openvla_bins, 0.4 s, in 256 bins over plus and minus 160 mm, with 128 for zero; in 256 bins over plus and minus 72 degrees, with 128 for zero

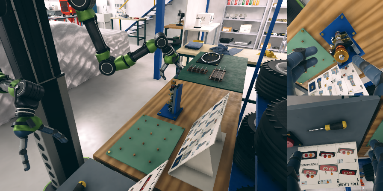R -357 207 649, 49 86 16, 50 -43 75, 126, tips 0 -75 146, 12 74 147, -12 74 147. L 168 -117 1103, 2 90 43, 96 -13 24, 65, tips 0 41 142, 12 -41 143, -12 -41 143. Base. Camera 1581, 1 -87 -49

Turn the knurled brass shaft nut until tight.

127 128 128 128 128 128 255 128 128 128 128 128 128 128 128 128 80 120 144 118 113 113 151 128 130 129 128 125 129 128 126 129 128 128 128
